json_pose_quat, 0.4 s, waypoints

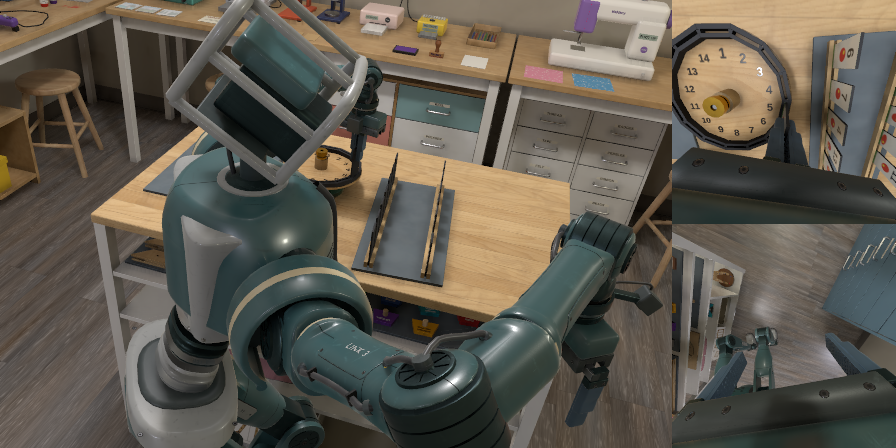R 343 -337 254, 0 0 -100, 0 -100 0, 110. L 386 521 125, -2 2 -100, 69 -72 -3, 3. Base. Camera -116 -772 835, 28 78 -55, 95 -29 7
{"right": {"position": [0.343, -0.337, 0.254], "rotation": [0.000, 1.000, 0.000, 0.000], "gripper": 0.110}, "left": {"position": [0.386, 0.521, 0.125], "rotation": [0.014, -0.927, -0.374, 0.006], "gripper": 0.003}, "base": [0.000, 0.000, 0.000]}

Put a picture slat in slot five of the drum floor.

{"left": {"position": [0.361, 0.502, 0.125], "rotation": [0.030, -0.975, -0.220, 0.005], "gripper": 0.000}}
